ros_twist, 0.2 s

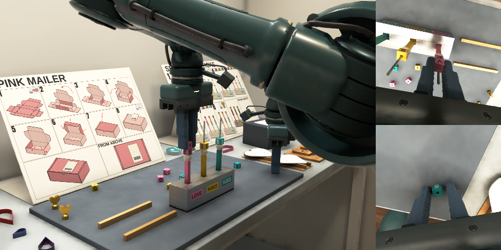R 385 -248 25, 0 0 -100, 49 -87 0, 25. L 424 65 150, -1 0 -100, 2 100 0, 13. Base. Camera -101 686 370, 63 -75 -22, -76 -65 1

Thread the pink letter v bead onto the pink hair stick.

right_twist: {linear: {x: 0.000, y: 0.000, z: 0.000}, angular: {x: 0.00, y: 0.00, z: 0.00}}
right_gripper: {position: 0.011}
left_twist: {linear: {x: 0.000, y: -0.001, z: 0.003}, angular: {x: 0.00, y: 0.00, z: 0.00}}
left_gripper: {position: 0.025}
cmd_vel: {linear: {x: 0.000, y: 0.000}, angular: {z: 0.00}}
